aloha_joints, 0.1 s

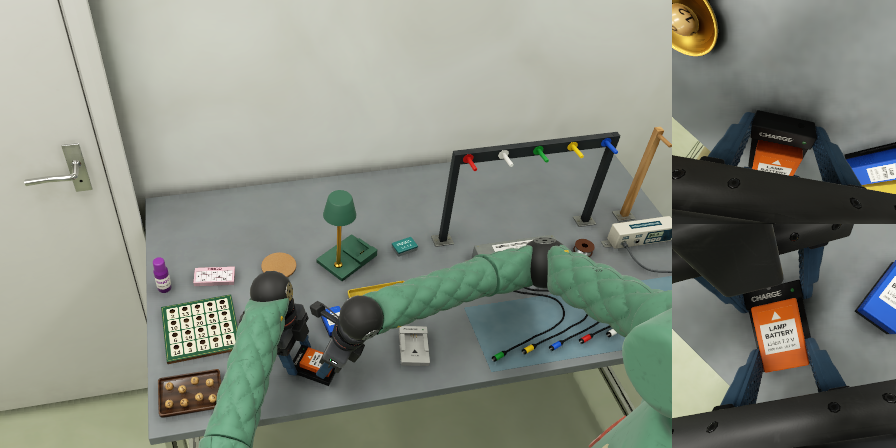R joints 56 30 -71 113 -133 89 -127, 713 13 39, 32 13 -94, 37 -93 0, 47. L joints 62 27 -70 89 -100 99 80, 778 38 20, -26 -10 -96, 37 -93 0, 65. Torso joints 665. Camera 90 667 1341, 49 -53 -70, -72 -69 2
[1.086, 0.467, -1.215, 1.551, -1.737, 1.724, 1.393, 0.59, 0.985, 0.523, -1.235, 1.979, -2.325, 1.561, -2.224, 0.43, 0.665]

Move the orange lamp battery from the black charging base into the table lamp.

[1.087, 0.466, -1.215, 1.550, -1.736, 1.724, 1.394, 0.50, 0.984, 0.525, -1.235, 1.984, -2.323, 1.563, -2.223, 0.34, 0.665]
